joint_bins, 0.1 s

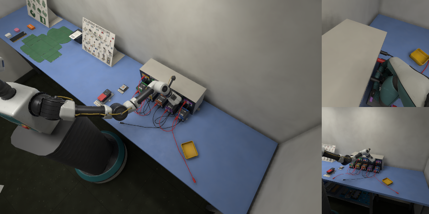R joints 32 44 50 9 -70 98, 457 -715 120, 42 1 -91, -34 -92 -17, 0, tips 14 36 105, 18 57 108, 7 45 63, -10 43 55, -22 42 50. Torso joints 442. Base. Camera -209 -829 1207, 46 17 -87, 30 -95 -3

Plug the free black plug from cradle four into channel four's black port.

118 131 137 132 129 136 0 128 128 128 128 128 128 128 128 128 128 128 128 128 128 128 128 128 128 128
